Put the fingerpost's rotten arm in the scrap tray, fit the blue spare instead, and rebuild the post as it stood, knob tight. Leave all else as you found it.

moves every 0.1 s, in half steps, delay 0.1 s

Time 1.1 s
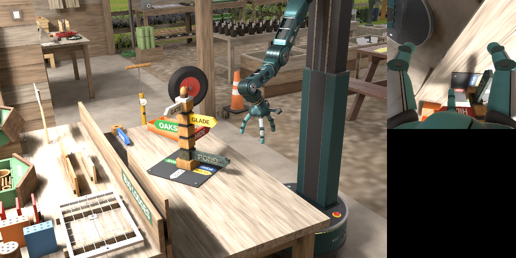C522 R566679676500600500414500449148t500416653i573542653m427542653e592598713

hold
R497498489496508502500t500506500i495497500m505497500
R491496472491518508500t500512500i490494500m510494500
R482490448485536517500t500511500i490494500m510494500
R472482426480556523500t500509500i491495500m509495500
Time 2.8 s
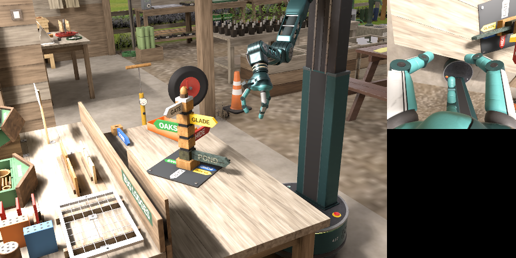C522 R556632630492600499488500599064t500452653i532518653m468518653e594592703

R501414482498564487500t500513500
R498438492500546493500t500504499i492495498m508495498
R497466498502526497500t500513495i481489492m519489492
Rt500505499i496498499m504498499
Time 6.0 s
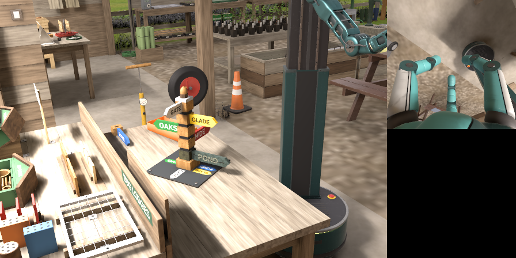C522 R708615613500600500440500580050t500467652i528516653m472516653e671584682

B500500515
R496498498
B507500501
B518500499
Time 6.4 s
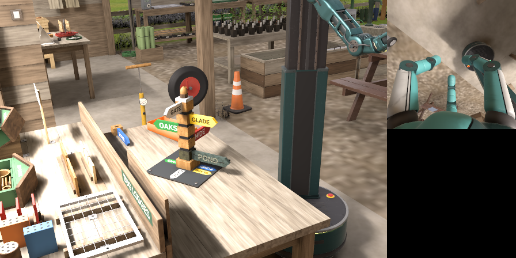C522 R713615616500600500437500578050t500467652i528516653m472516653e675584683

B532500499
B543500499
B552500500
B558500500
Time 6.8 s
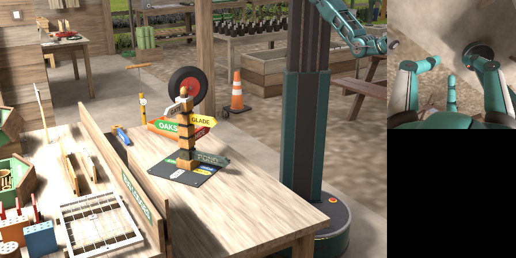C522 R712614604500600499437501578050t500467652i528516653m472516653e674584671

B562500499
B562500499
B560500499
B555500500
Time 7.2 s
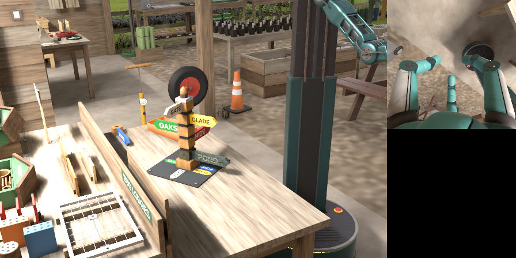C522 R711615573500600500437500578050t500467652i528516653m472516653e673584644

B547500500
B537500500
B525500499
B512500500
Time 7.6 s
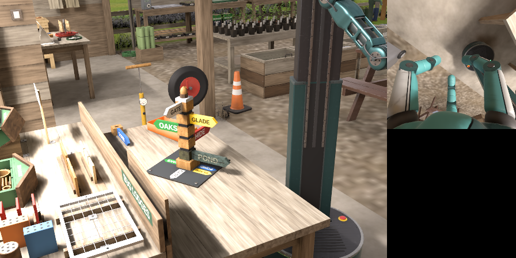C522 R711615553500600500437500578050t500467652i528516653m472516653e672584623

B502500498
B499500494
B499500488
B500500481
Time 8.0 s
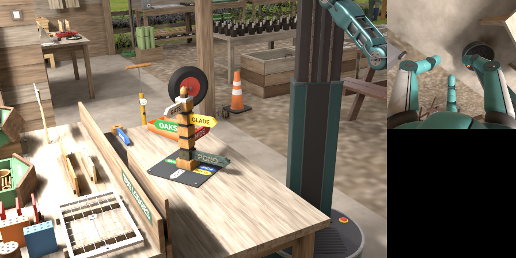C522 R709614553500600500438500579050t500467652i528516653m472516653e672584620

B500500475
B501500470
R498500500 B500500466
R498498502 B500500460
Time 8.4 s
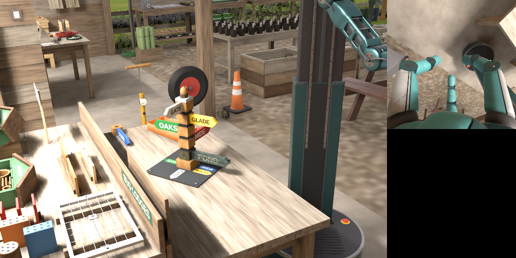C522 R697615547500600500445500583050t500467652i528516653m472516653e666584618

B500500455
B500500450
B500500445
R498500499 B500500441
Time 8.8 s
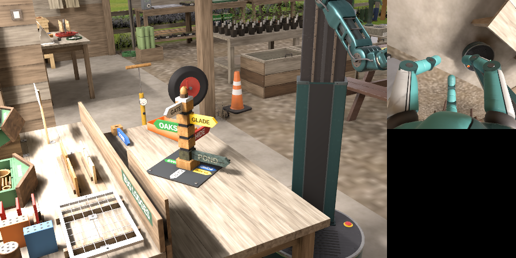C522 R675615541500600500457500590050t500467652i528516653m472516653e655584616

B500500437
B500500433
R499500503 B500500429
R498500501500502500500 B500500427
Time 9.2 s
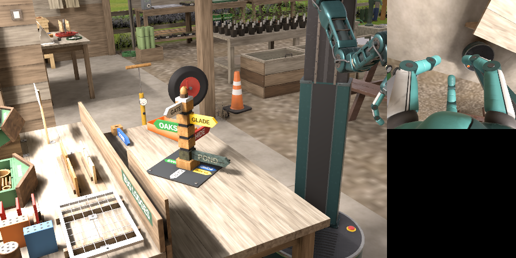C522 R642614538500600500476500597050t500467652i528516653m472516653e638584615

B500500424
B500500421
B500500419
B500500417
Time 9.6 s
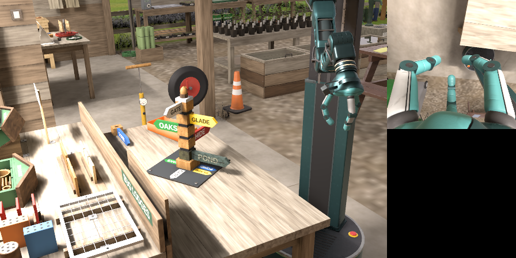C522 R604615542500600500500500600050t500467652i528516653m472516653e619584618

B500500416
B500500415
B500500414
B500500414
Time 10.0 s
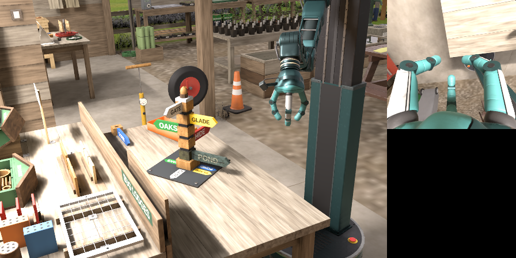C522 R565615557500600500525500597050t500467652i528516653m472516653e599584627

B500500415
B500500415
B500500416
B500500418
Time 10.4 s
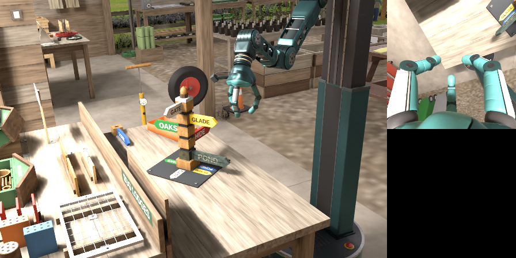C522 R531615582500600500549500587050t500467652i528516653m472516653e581584641

B500500420
B500500422
B500500424
B500500427
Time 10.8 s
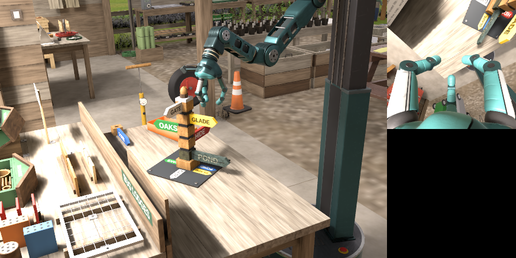C522 R506615613500600500569500573050t500467652i528516653m472516653e569584658

B500500430
B500500434
B500500439
B500500443
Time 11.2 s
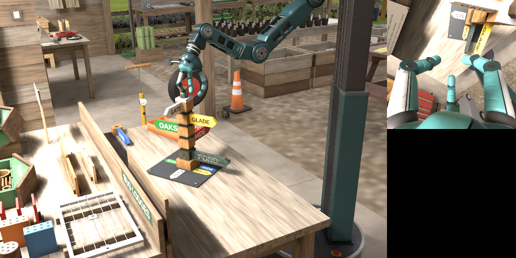C522 R490615643500600500582500557050t500467652i528516653m472516653e561584675

B500500447
R502500498 B500500451
B500500457
B500500462
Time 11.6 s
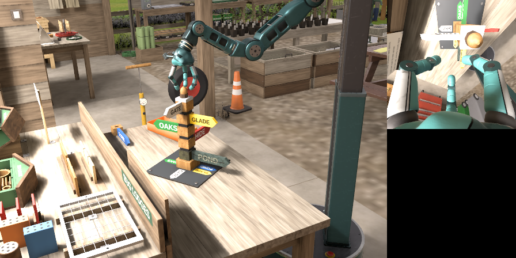C522 R483615667500600500590500543050t500467652i528516653m472516653e558584688

B500500467
B500500472
R499500498 B500500478
B500500484
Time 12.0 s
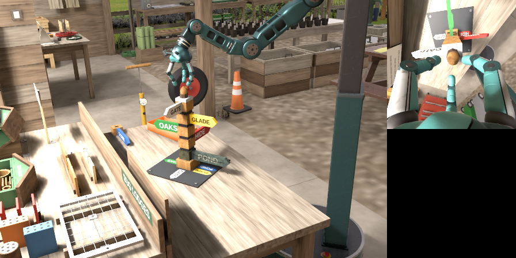C522 R481615683500600500594500534050t500467652i528516653m472516653e557584697

R501500497500498500500 B500500490
R501500497
hold
hold
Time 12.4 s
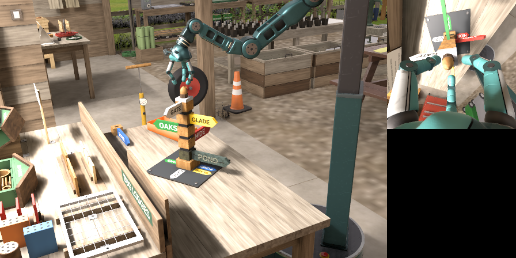C522 R480615687500600500595500533050t500467652i528516653m472516653e557584700

hold
hold
R504498494500492504500
R507498486500484506500
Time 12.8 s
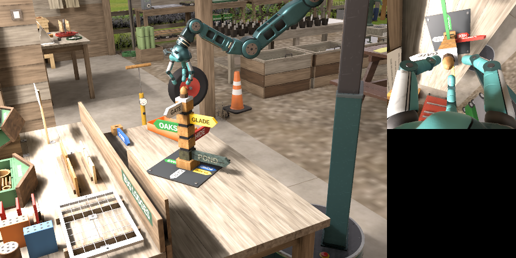C522 R480615686500600500594501533050t500467652i528516653m472516653e557584700

R507500480500494500500
R504500479500506496500
R501500487
R499502496501502497500
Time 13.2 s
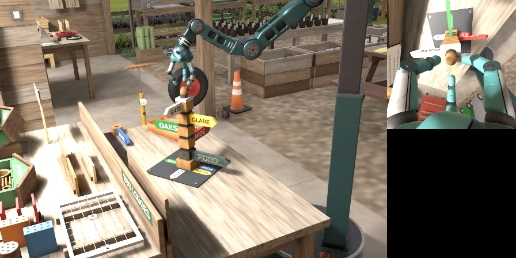C522 R482614683499600500593501537050t500467652i528516653m472516653e558585698

R498500501
hold
hold
hold
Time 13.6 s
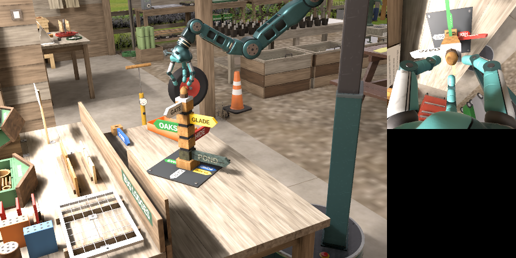C522 R481615682500600500593500536050t500467652i528516653m472516653e557584698

R500518500t500502500i497498499m503498499
R498536501t500507498i491495497m509495497
R499546503t500502499i497498499m503498499
R499544503t500500501i502501501m498501501
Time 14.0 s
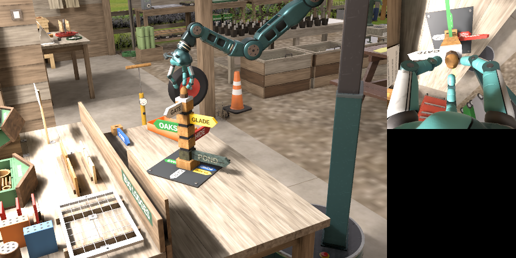C522 R481618682500600500593500536044t500469652i526515652m474515652e558585698

R499540503
R498530501t500499501
R500518500
hold
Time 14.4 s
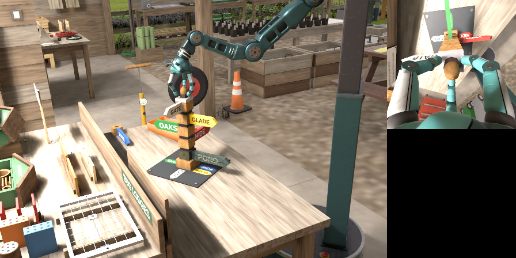C522 R481627682500600500593500536046t500469653i527516653m473516653e560587698

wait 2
Rt500506500i495497500m505497500
Rt500511500i490494500m510494500
Rt500508497i490494496m510494496
R500500500500498500500t500516492i478487488m522487488
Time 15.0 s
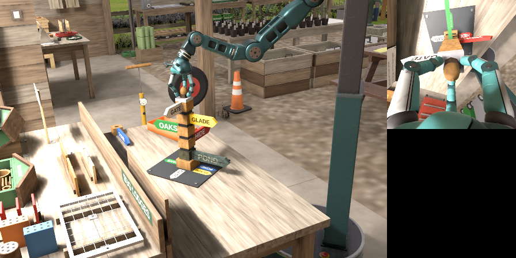C522 R481628682500600500593500536037t500474653i523514653m476514653e560588698

Rt500524486i470483478m533481477
R499498503500498500500t500518491i476486485m526485484
R499496503500496500500t500519491i475485485m527484484
R499496503500490500500t500521489i472484481m530482480
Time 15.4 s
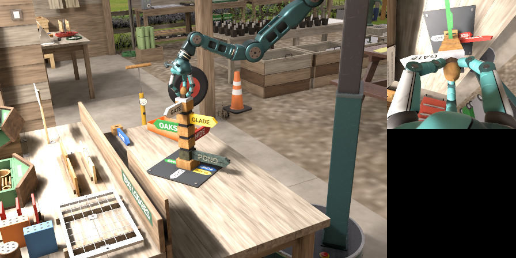C522 R481628682500600500593499537030t500478651i520511651m478512651e560588698

R499496503499468503500t500524487i469482478m533481477
R499496503499444503500t500525486i467481476m535480475
R499496503500428500500
R499496503500420500500
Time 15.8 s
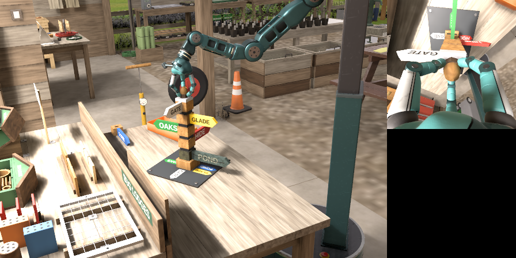C522 R481628682500600500582500557030t500478650i520511651m479512651e559587700

R499496503500418500500
R499496503500418500500
R499496503498422501500
R499496503498432501500
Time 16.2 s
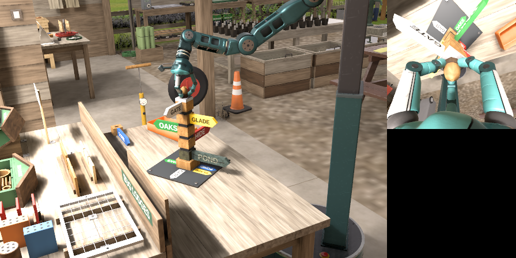C522 R481628682500600501543499590029t500478650i520511651m479512651e553579703

R499496503498458501500
hold
hold
hold
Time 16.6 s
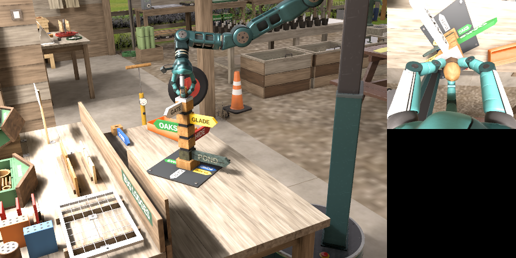C522 R482628682500600500504500600029t500478650i520511651m479512651e548571704

R497496503t500513494i482489490m519489490
R497496503502502499500t500501500i499500500m501500500
R497496503502504499500t500499500i501500500m499500500
R497496503504512500500t500499500i501501500m499501500
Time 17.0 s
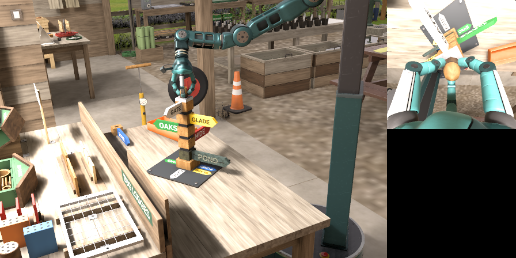C522 R481628682500600500505499600032t500477651i521512651m477513652e548571703

R498496501513542501500t500499499i501501499m499500499
R497494499524576501500t500499499i502501500m499501499
R499494498529600497500t500499499i503501500m499501499
R499494496526608494500
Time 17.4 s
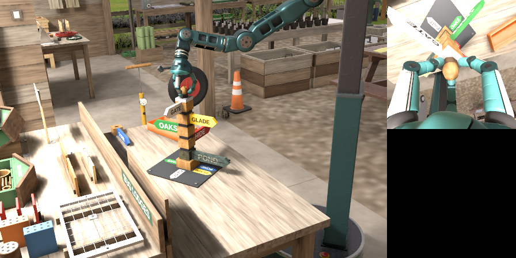C522 R481627683503599513544487589037t500474651i522513651m476514651e551576700

R497496497516604496500
R496498500506590500500
R498500501500554500500t500498501i502501501m499500501
R501500502498520501500t500497501i502501501m499501501
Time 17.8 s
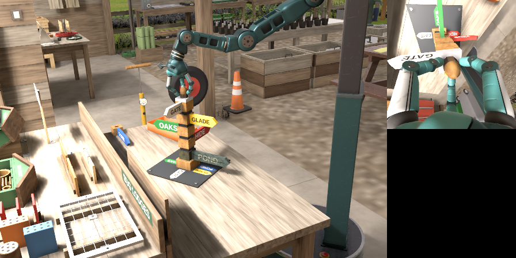C522 R481626682516597516588479542039t500473650i524514651m475515651e551574694

Rt500496502i503502501
hold
hold
Rm499500500
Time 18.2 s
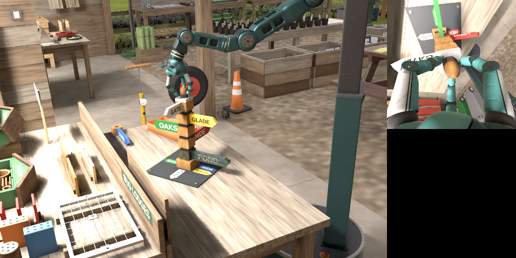C522 R481626682517598513592480534044t500470652i526515652m474515652e551574693

Rt500505500i496498500m504498500
hold
R500500500500498500500t500505500
R502500499500496500500t500505500i496498500m504498500
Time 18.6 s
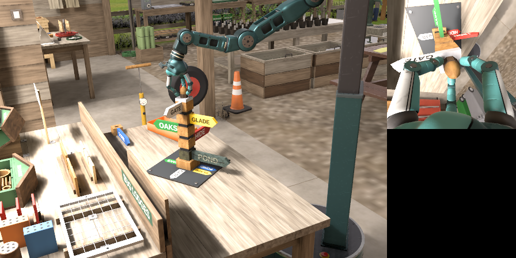C522 R481626682517598514592479535038t500473652i524514652m476514652e551574693

R500500500500496500500t500504500i496498500m499500500
R500500500500496500500
R501500502500476500500t500504498i495497498m506496498
R502500499500440500500t500511495i487493493m515491493
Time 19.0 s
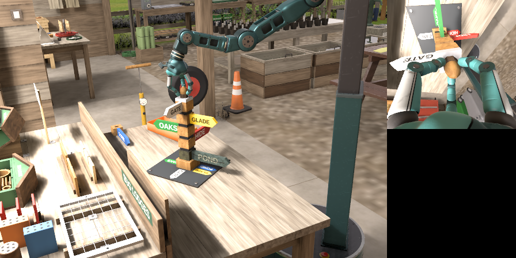C522 R481626682516598515590480539033t500477653i521512652m476514652e551574693

R504500499500410500500t500512494i486492492m517490492
R506498500500396500500t500514494i485491492m519489491
R506498500500390500500t500517492i482489490m522487488
R505498502500388500500t500521489i477487486m526485484
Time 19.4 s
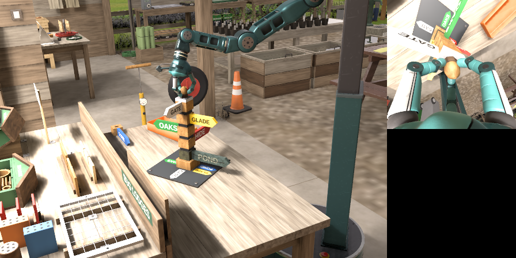C522 R481626682503598522545479587029t500478652i518511651m478512652e552576695

R506498504499386498500t500523488i475485484m529483482
R505498507501386497500t500525486i472484481m532481479
R505498507502392499500
R504498509500400500500
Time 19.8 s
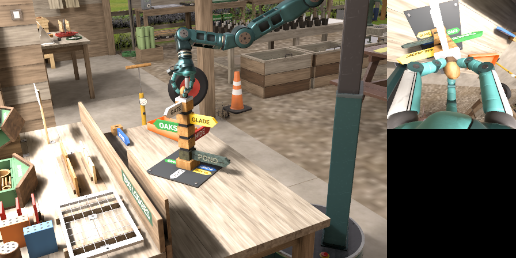C522 R481626681486598517464479591028t500479651i518510651m479512651e549571697

R502498510500426500500
R502498510502464499500
R499498509
hold
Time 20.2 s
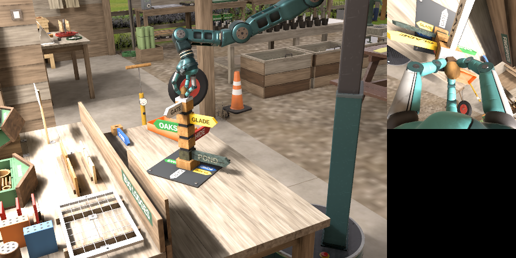C522 R482626681480598508429480568028t500479651i518510651m479512651e546566698

hold
Rt500513494i485491492m517489491
R499498509501504502500t500499500i499500500m501500500
R499498507501506502500i501500500m499500500
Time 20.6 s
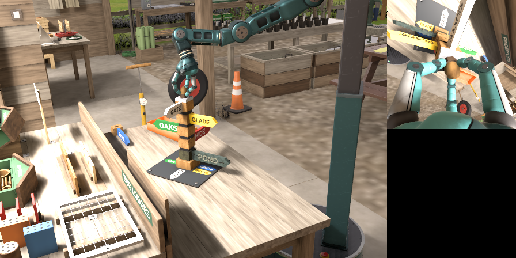C522 R482626681480598509429480567028t500479651i518510651m479512651e546565697

R499498507502514499500t500499500i501501500m499501500
R498500505502546499500t500499500i501501500m499501500
R497500503502580499500t500499500i501501500m498501500
R498500501502600499500t500495500i505503500m496502500
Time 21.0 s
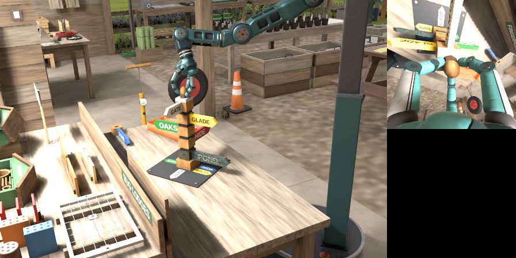C522 R482626682483598513447480582034t500475652i521512652m477513652e547567698

R497500499501610502500t500494500i507504501
R495502498501612502500t500494500i505503501m498501501
R495502498500612500500t500497500m499501501
R496500500500612500500t500500501
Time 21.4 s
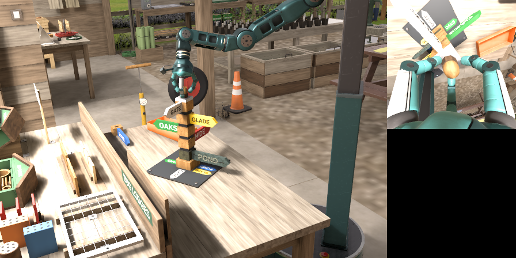C522 R481626682496598522514479597045t500469652i526515652m474515652e551574697

R498500501501612502500t500501500
R498500501501604502500
R498500501500592500500
R498500501500556500500
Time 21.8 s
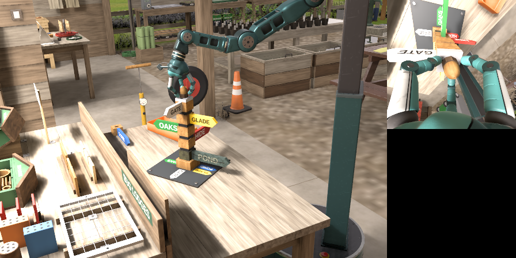C522 R481626682515597517585479549046t500468652i527515652m473516653e552575694

R500500500
hold
hold
hold
hold
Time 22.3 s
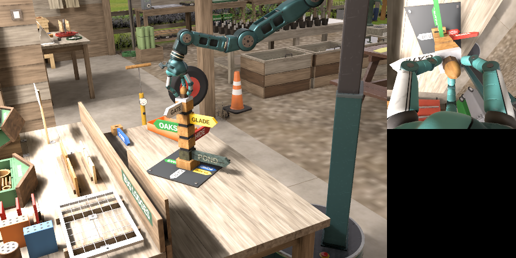C522 R481626682517597514591479535046t500468652i527515652m473516653e551574693

Rt500505500i496498500m505497500
Rt500510500
R500500500500498500500t500504500i496498500
Rt500505500i496497500
R500500500500496500500t500500501i496498500m500500499
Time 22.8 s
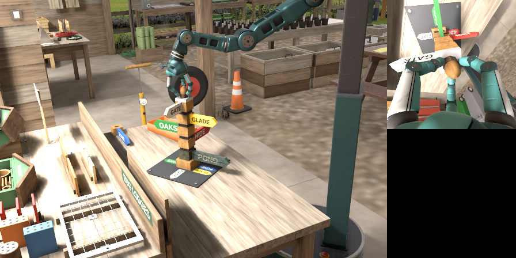C522 R481626682517597514591479535036t500475652i523513652m476514653e551574693

R500500500500488500500t500509496i489494495m512493494
R502500499500458500500t500516493i482490490m521488489
R504500499500424500500t500514493i484491491m519489491
R504500499500402500500t500516492i481489489m520489490
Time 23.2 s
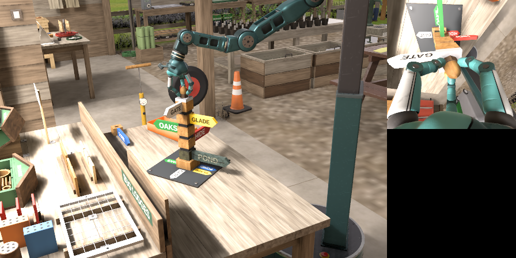C522 R481626682516597516588479543031t500477652i520512652m479512651e552575694

R504500500500390500500t500519491i478487486m522487488
R505500502498386501500t500521489i474485483m526485485
R503500503498386501500t500524487i471483480m527484484
R503500503500386500500t500527485i468481477m530483481
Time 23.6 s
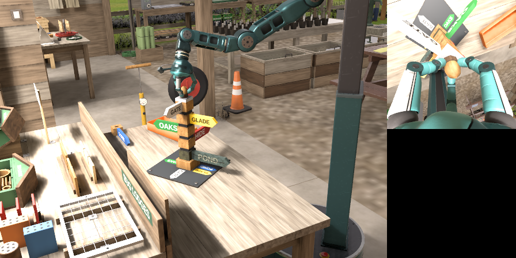C522 R482626682499598522525479594028t500478651i520511652m481511650e551575696

R502500506500390500500i469481477
R502500506500396500500t500526485
R502500506498408501500i469482478m529483482
R500500504498444501500
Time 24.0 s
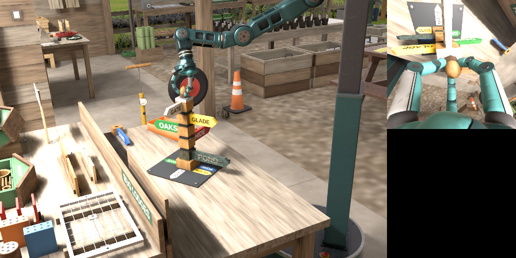C522 R482626682485598516456479587027t500478651i519511651m481511650e548568697

hold
hold
hold
Rt500513494i483490491m515491493
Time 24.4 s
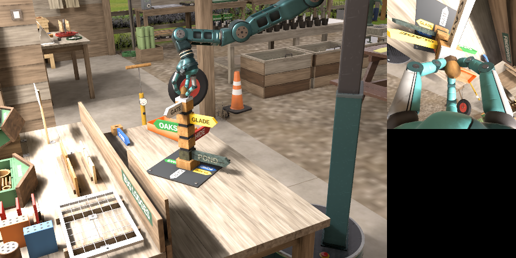C522 R482626682481598510429479567027t500479651i519511651m481511650e546565697

Rt500501500i499500500m501500500
R499500503498504501500t500499500i501500500m499500500
R499502503498514501500t500499500i501501500m498501500
R496502501499544503500t500499499i501501499m497501500
R496502500499578503500t500498499i502501499m497502500
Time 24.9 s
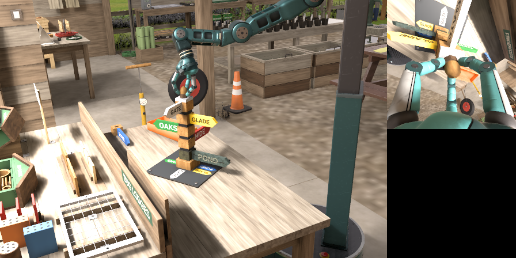C522 R482626682481598511432479570031t500476652i521512652m481511650e546566697

R495500498500600500500t500495500i505503500m495503501
R495500498500608500500t500495500
R495500498500612500500t500495501m496502502
R497502499500614500500t500498500
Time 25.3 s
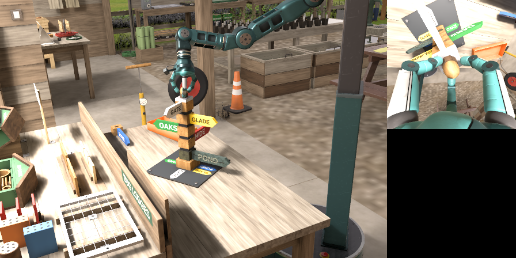C522 R481626682494598521502479598043t500470652i526515652m475514651e550572697

R497500499501614502500
R498500501501610502500m499500500
R498498501501604502500
R498500501501592502500
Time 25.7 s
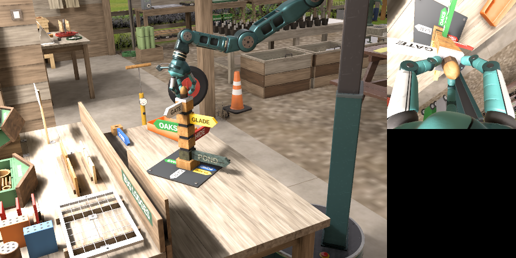C522 R481626682510597520568479570045t500469652i526515652m474515652e552575695

R497500499498554501500
R500500500498518501500t500500501
hold
hold
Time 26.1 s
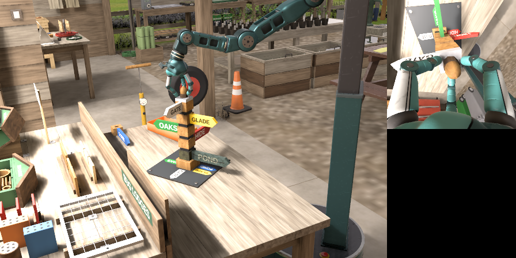C522 R481626682517598514592480535045t500468652i526515652m473515652e552574693

hold
hold
Rt500506500i497498501m504498501
Rm508495501
R500500500t500506499i496498500m504498500
